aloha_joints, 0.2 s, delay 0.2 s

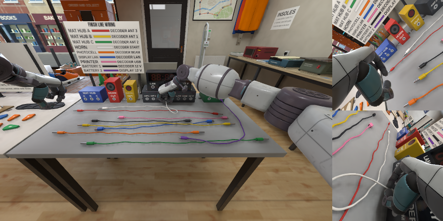R joints 124 26 -85 69 101 -53 -49, 954 3 24, 30 -1 -95, 14 99 3, 0, tips 26 46 133, 28 66 134, 9 55 79. L joints 146 83 -95 117 63 -74 32, 699 497 150, 10 26 -96, -100 1 -10, 5, tips 24 -40 133, 26 -77 135, 9 -54 93. Torso joints 277. Base. Head 0 33. Camera 267 0 396, 84 0 -55, 0 -100 0
[2.546, 1.443, -1.659, 2.051, 1.101, -1.289, 0.565, 0.04, 0.024, -0.040, 0.133, 0.026, -0.077, 0.135, 0.009, -0.054, 0.093, 2.159, 0.449, -1.479, 1.204, 1.770, -0.931, -0.862, 0.00, 0.026, 0.046, 0.133, 0.028, 0.066, 0.134, 0.009, 0.055, 0.079, 0.277, 0.000, 0.000, 0.000, 0.000, 0.577]

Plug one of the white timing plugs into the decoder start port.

[2.546, 1.443, -1.659, 2.051, 1.101, -1.289, 0.565, 0.05, 0.024, -0.039, 0.133, 0.027, -0.077, 0.136, 0.009, -0.054, 0.093, 2.168, 0.454, -1.475, 1.212, 1.767, -0.941, -0.849, 0.02, 0.024, 0.042, 0.134, 0.027, 0.075, 0.135, 0.009, 0.054, 0.092, 0.277, 0.000, 0.000, 0.000, -0.001, 0.577]
